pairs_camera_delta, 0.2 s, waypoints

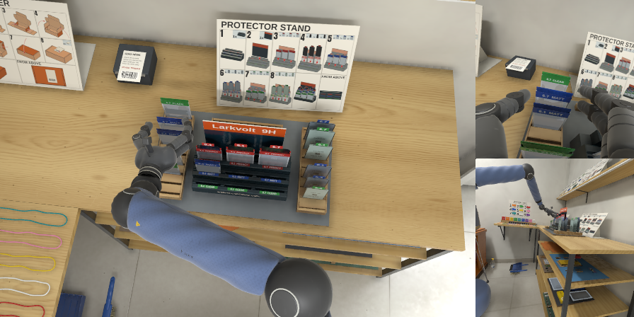R -203 -89 1291, 11 -69 72, 99 1 -15, 89, tips 0 -57 177, 15 55 178, -15 55 178. Base. Camera 2200, 0 -36 -93

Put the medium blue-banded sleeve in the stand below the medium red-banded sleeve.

position x=+0 y=+8 z=+18 rotation rx=+0.2 ry=-0.1 rz=-0.2 grip=-5 thumb thumb_x=+0 thumb_y=+3 thumb_z=+0 index index_x=+0 index_y=-2 index_z=+0 middle middle_x=+0 middle_y=-2 middle_z=+0 | base forward=+0 left=+0 turn_left=+0.0
